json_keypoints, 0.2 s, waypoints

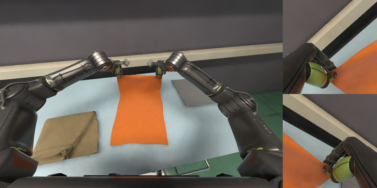R 608 -107 992, 18 7 -98, 98 7 18, 0, tips 16 33 123, 21 47 125, 5 46 125, -12 47 122, -28 49 109. L 605 139 993, 16 -7 -98, -99 3 -17, 0, tips 16 -33 124, 21 -47 125, 5 -47 125, -13 -47 122, -28 -49 109. Base. Head 0 49. Camera 107 0 1376, 66 0 -76, 0 -100 0
{"right": {"points": [586.3, -115.6, 1110.2, 597.7, -107.4, 990.6, 617.3, -106.0, 994.2], "thumb": [16.0, 32.6, 123.0], "index": [21.3, 47.4, 124.6], "middle": [5.2, 46.2, 125.1], "ring": [-12.2, 47.0, 121.9], "little": [-27.8, 49.3, 109.3]}, "left": {"points": [585.6, 147.2, 1111.3, 595.6, 139.5, 991.6, 615.3, 138.8, 994.9], "thumb": [15.8, -33.0, 123.5], "index": [21.4, -47.0, 124.5], "middle": [5.0, -47.2, 125.5], "ring": [-12.7, -47.0, 121.9], "little": [-27.9, -49.3, 109.1]}, "base": [0.0, 0.0, 0.000], "head": [0.001, 0.850]}

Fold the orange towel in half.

{"right": {"points": [585.7, -115.9, 1110.5, 597.2, -107.7, 990.9, 616.8, -106.3, 994.6], "thumb": [19.9, 68.8, 105.0], "index": [17.9, 25.4, 112.2], "middle": [4.9, 35.4, 118.6], "ring": [-12.2, 46.9, 121.9], "little": [-27.8, 49.8, 109.3]}, "left": {"points": [584.4, 147.4, 1111.3, 595.1, 139.7, 991.6, 614.8, 139.0, 995.1], "thumb": [20.7, -71.5, 103.5], "index": [18.1, -26.1, 112.6], "middle": [5.0, -35.4, 118.6], "little": [-27.8, -49.2, 109.1]}, "base": [-27.6, 0.0, 0.000], "head": [0.003, 0.850]}
